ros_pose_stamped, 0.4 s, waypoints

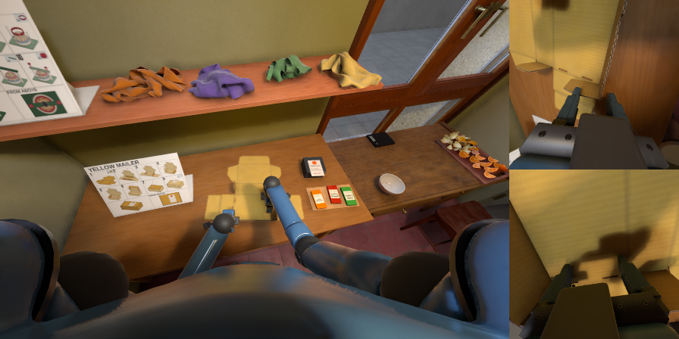R 475 -79 15, 0 0 -100, 100 0 0, 85. L 367 114 80, 39 0 -92, -92 -1 -39, 50. Base. Head 0 56. Camera 95 0 914, 56 0 -83, 0 -100 0
right_pose: {position: {x: 0.4753, y: -0.0788, z: 0.0148}, orientation: {x: 0.707, y: 0.707, z: 0.000, w: 0.001}}
right_gripper: {position: 0.0851}
left_pose: {position: {x: 0.3671, y: 0.1140, z: 0.0795}, orientation: {x: -0.696, y: 0.691, z: -0.140, w: 0.140}}
left_gripper: {position: 0.0497}
base: {forward: 0.0000, left: 0.0000, turn_left: 0.000}
head: {pan: -0.001, tilt: 0.977}

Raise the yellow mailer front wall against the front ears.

right_pose: {position: {x: 0.4739, y: -0.0788, z: 0.0007}, orientation: {x: 0.706, y: 0.708, z: 0.001, w: 0.000}}
right_gripper: {position: 0.0853}
left_pose: {position: {x: 0.3961, y: 0.0814, z: 0.0760}, orientation: {x: -0.704, y: 0.699, z: -0.086, w: 0.087}}
left_gripper: {position: 0.0499}
base: {forward: 0.0000, left: -0.0001, turn_left: 0.000}
head: {pan: 0.002, tilt: 0.977}
